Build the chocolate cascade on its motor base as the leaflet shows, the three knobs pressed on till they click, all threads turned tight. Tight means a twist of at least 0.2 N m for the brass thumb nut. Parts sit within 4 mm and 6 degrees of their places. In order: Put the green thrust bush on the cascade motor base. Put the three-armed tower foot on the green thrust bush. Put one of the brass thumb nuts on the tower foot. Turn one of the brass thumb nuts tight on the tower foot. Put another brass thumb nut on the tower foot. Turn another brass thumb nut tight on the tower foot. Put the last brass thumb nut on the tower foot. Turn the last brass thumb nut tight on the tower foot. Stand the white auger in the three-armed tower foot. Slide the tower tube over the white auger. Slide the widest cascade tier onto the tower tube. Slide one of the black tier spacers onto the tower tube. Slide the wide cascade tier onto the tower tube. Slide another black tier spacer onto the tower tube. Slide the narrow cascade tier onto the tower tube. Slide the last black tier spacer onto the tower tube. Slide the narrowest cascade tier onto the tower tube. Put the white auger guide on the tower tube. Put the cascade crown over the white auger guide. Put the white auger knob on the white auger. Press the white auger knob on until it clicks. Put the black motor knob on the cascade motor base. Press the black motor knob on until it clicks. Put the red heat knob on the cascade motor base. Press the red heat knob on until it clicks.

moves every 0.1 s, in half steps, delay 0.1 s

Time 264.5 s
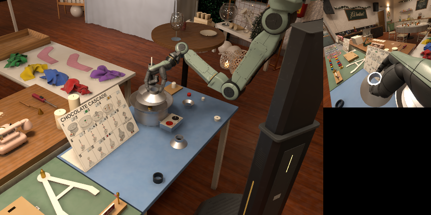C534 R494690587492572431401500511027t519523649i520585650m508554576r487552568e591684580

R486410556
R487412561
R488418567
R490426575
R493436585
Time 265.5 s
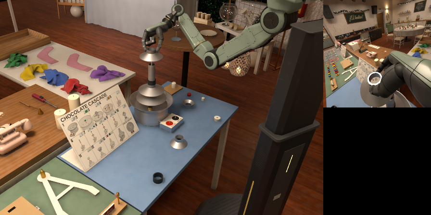C534 R490657627493572431401500511027t519523649i520585650m508554576r487552568e574661611

R502528533
R499544512
R500554500
R499558497
R501554498
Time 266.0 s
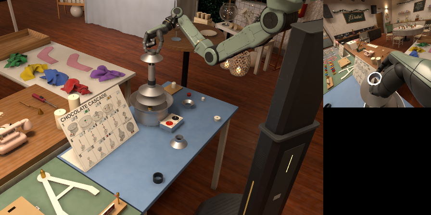C534 R490667636492572431401500511027t519523649i520585650m508554576r487552568e576660613

R501546498
R502530501
R500512500
R500502500
hold
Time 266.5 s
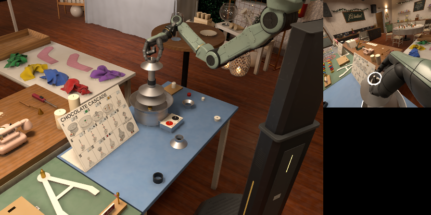C534 R490676636492572431401500511027t519523649i520585650m508554576r487552568e577662611

hold
R500502500
R502506501498500499500
R502508501
R500508500
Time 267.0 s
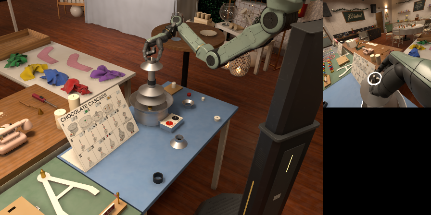C534 R491677636492572431401500511027t519523649i520585650m508554576r487552568e577662611

R500510500
R500510500
R502508501
R501508498
R501506498
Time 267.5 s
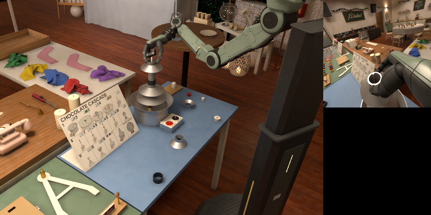C534 R491680636493572431401500511027t519523649i520585650m508554576r487552568e577663611

hold
hold
R500514500
R499532502
R499548502t503524494i503478494
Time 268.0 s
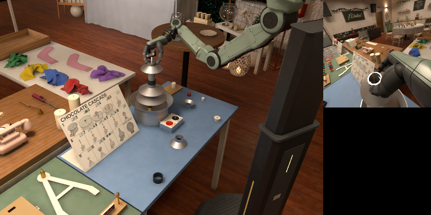C534 R491683636493572430401501511027t519523649i520585650m508554576r487552568e578663611

R500556500
R500562500
R502558501
R502546501
R500532500
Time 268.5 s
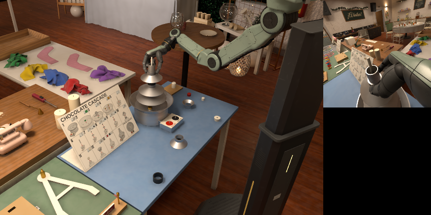C534 R490697636493571430401501511027t519523648i520586650m508554576r487552568e579664610

R500520500
R500512500
R500506500
hold
hold
